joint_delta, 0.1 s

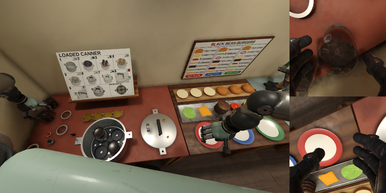R joints 106 64 -126 135 -69 -10 69, 354 -295 1010, 1 0 -100, 6 100 0, 45, tips 0 -30 145, 23 32 147, 0 32 147, -23 33 147. L joints 75 68 -121 35 -56 31 43, 378 772 915, 0 0 -100, -91 42 0, 81, tips 0 51 145, 23 -49 147, 0 -48 147, -23 -49 147. Torso joints 875. Base. Camera 127 14 1594, 59 10 -80, 16 -99 0

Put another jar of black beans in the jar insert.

R500500500500500500500501t500500500i500500500m500500499r500501500 L498497499496501503500489t500492500i500507500m500507500r500507500 B500500500
